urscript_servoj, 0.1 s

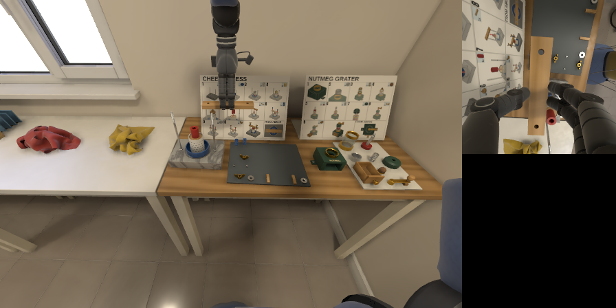R joints 134 21 -120 101 -71 37 -8, 742 -64 1063, 0 0 -100, -99 12 0, 30, tips 0 -28 176, 15 25 178, -15 25 178. Torso joints 528. Base. Head -6 42. Camera 140 -14 1349, 73 -8 -68, -11 -99 0
servoj([2.3415, 0.3646, -2.0885, 1.7623, -1.2410, 0.6490, -0.1338])
rq_move(205)
set_thumb([0.000, -0.028, 0.176])
set_index([0.015, 0.025, 0.178])
set_middle([-0.015, 0.025, 0.178])
set_torso([0.528])
set_base([0.000, 0.000, 0.0000])
set_head([-0.1056, 0.7380])

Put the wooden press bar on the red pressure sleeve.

servoj([2.3714, 0.2998, -2.0638, 1.7399, -1.2312, 0.6934, -0.0647])
rq_move(230)
set_thumb([0.000, -0.008, 0.169])
set_index([0.015, 0.010, 0.173])
set_middle([-0.015, 0.010, 0.172])
set_base([0.000, 0.000, 0.0004])
